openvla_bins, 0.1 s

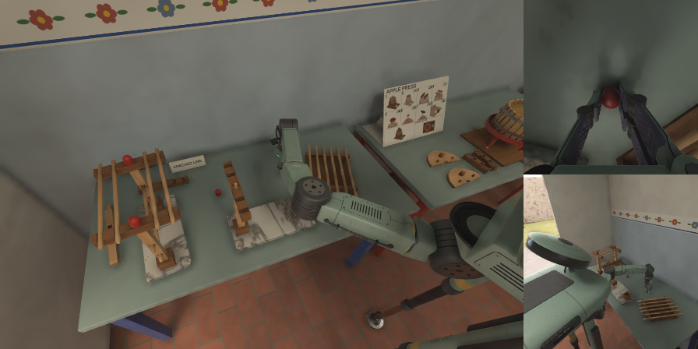R 101 -23 1102, 0 65 76, 77 -49 42, 24. Base. Camera 1590, 0 -64 -76

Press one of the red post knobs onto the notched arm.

128 122 121 128 128 128 31 128 128 128
